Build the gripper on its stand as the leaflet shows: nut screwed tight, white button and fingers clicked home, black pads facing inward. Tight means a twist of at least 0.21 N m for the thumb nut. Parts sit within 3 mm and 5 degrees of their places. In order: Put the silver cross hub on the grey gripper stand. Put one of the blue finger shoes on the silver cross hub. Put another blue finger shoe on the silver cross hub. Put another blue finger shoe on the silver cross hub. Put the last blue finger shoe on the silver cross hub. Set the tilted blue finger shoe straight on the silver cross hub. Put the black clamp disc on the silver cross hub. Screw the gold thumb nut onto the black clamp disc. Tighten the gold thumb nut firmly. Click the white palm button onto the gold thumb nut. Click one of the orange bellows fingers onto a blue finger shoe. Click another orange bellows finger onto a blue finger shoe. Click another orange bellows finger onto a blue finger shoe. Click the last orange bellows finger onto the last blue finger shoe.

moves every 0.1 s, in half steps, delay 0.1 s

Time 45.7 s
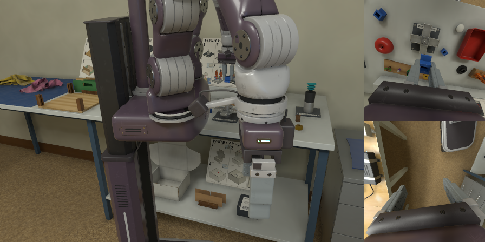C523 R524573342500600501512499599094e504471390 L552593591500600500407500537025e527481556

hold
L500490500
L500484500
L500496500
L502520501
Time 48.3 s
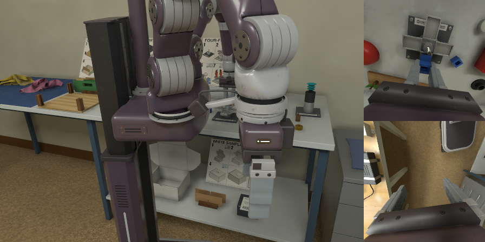C523 R525573342500600501512499599094e504471390 L554624592500600500407500538025e538503569

L499508502
L499510502
L500510500
L498510499
L498510499
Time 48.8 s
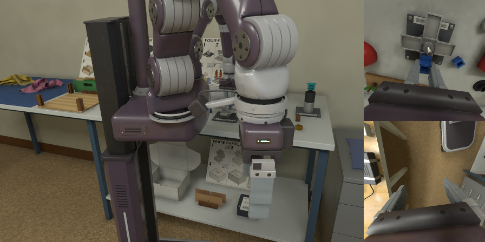C523 R525573342500600501512499599094e504471390 L554626592500600500407500538025e538505570

L498508499
L498504499
L498504499
hold
hold
L498500499500500500511
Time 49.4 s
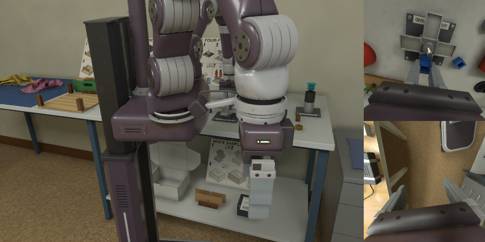C523 R524573342500600501512499599094e504471390 L554627592500600500407500538025e538506571

L498496499
L498482499
L494464500500494500514
L475456506500478500500
L453458516500458500520
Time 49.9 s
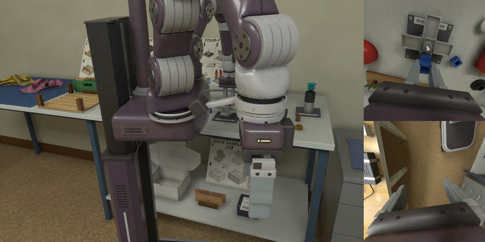C523 R525573342500600501512499599094e504471390 L552621593500600500405500531031e536501569

L428480524500436500500
L414506530500420500505
L412522529500416500500
L420524526500424500500
L443522519501448503500
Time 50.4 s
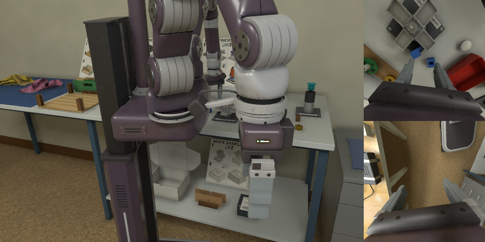C523 R524573342500600501512499599094e504471390 L531622600501600499406501466050e522500575

L469518511501472503500
L486510504502488501500
L494504500500494500500
hold
hold
